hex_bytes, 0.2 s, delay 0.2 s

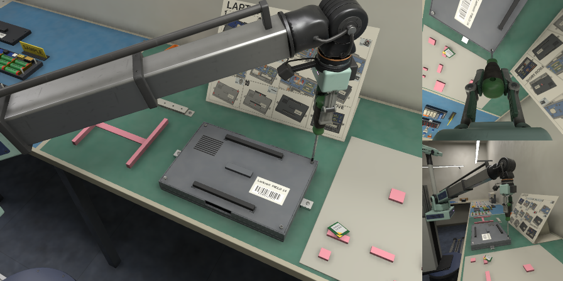R 208 614 632, 0 100 0, -11 0 99, 31. Base. Camera 820, -4 74 67, 100 6 0

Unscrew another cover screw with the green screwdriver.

7F77F18007ED7F2DB2C62800800800
